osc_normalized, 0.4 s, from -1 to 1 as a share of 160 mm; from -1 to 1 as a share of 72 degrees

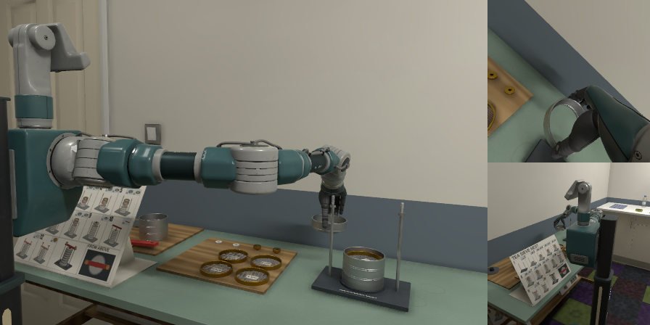R 469 -650 148, 2 1 -100, 100 -3 2, 96, tips 15 -13 122, 21 100 126, 4 101 125, -12 99 122, -28 97 106. Base. Camera -577 -657 416, 96 25 -10, 25 -97 2

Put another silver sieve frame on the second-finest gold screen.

[-0.360, -0.440, 0.015, 0.002, 0.001, -0.117, -0.74, 0.000, -0.006, 0.000, 0.000, 0.000, 0.000, 0.000, 0.000, 0.000, 0.000, 0.000, 0.000, 0.000, 0.000, 0.000, 0.000, 0.000, 0.000]
